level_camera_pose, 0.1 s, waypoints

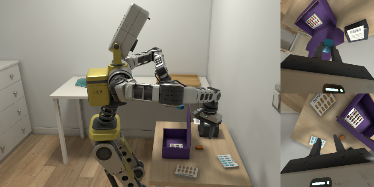R 297 614 1048, -6 100 5, -69 -8 72, 40. L 187 561 1310, 36 82 -45, 79 -1 61, 25. Base. Camera 1543, -1 35 94, 100 3 0
R574653512494600505431492572040 L547640578536582455579499561025 B500500500

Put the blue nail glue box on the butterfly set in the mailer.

R576664529488599501460494591040 L543650563550581470552500585024 B500500501
